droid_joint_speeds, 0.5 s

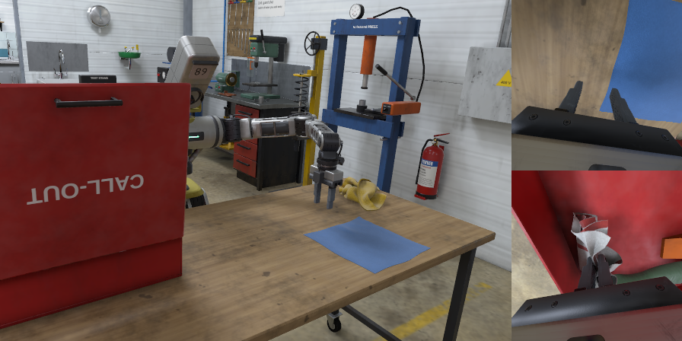R joints 98 104 -86 113 -88 98 -81, 291 -487 89, 5 0 -100, 100 2 5, 7. L joints 103 48 -102 78 99 -89 -59, 521 302 81, 1 0 -100, 100 1 1, 51. Torso joints 293. Base. Camera 1470 -650 573, -78 55 -28, 56 83 5

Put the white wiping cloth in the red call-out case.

[-0.12, -0.21, -0.11, -0.19, -0.05, -0.16, 0.02, 0.95, 0.00, 0.00, 0.00, 0.00, 0.00, 0.00, 0.00, 0.54, 0.000, 0.000, 0.000, 0.000]
